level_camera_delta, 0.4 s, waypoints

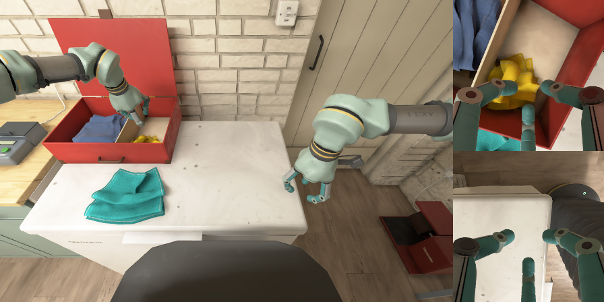R 208 462 275, 0 100 -1, -51 -1 -86, 43, tips 0 -29 147, 25 15 147, -25 15 147. L -315 446 560, 0 96 29, 56 -24 79, 34, tips 0 27 145, 21 -12 144, -20 -12 145. Base. Head 0 48. Camera 600, 0 75 67, 100 0 0

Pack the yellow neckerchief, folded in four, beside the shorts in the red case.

R500500500500500500499t500500500i500500500m500500500 L511557505486500500494t500499500i499500500m501501500 B500500500
